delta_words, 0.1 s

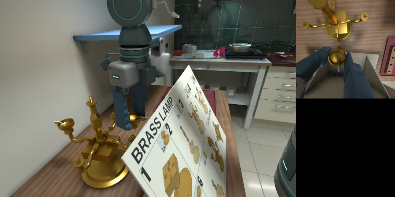R -39 224 346, -4 100 1, 58 1 81, 42. Base. Camera 412, -2 45 89, 100 5 0

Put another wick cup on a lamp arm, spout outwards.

R left 5 down 8 near 6 ccw 2 close 9 B500500500
